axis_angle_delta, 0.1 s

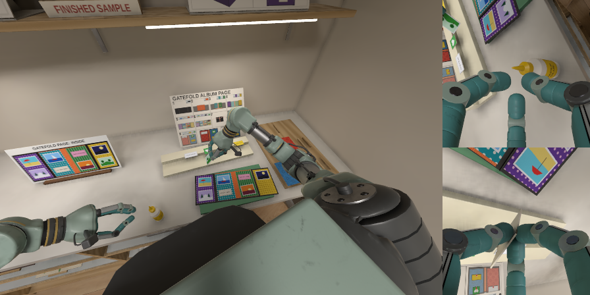R 495 -208 124, 11 47 -88, 18 86 48, 2, tips 0 -12 144, 7 4 143, -6 3 143. L 374 154 178, 10 -74 -67, -90 21 -37, 14, tips 0 15 147, 13 -7 147, -14 -7 147. Base. Head -29 49. Camera 96 -36 685, 58 -32 -75, -48 -88 0

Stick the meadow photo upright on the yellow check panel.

right position: -5.5 -4.3 0.6; rotation: 0.75 -0.22 -0.62 3.3; gripper: 0.0; thumb: 0.0 0.6 -0.3; index: -0.7 -0.4 -0.4; middle: 0.7 -0.4 -0.3
left position: -0.1 0.0 0.0; rotation: 0.81 -0.57 0.15 0.1; index: 0.0 0.0 0.0; middle: 0.0 0.1 0.0
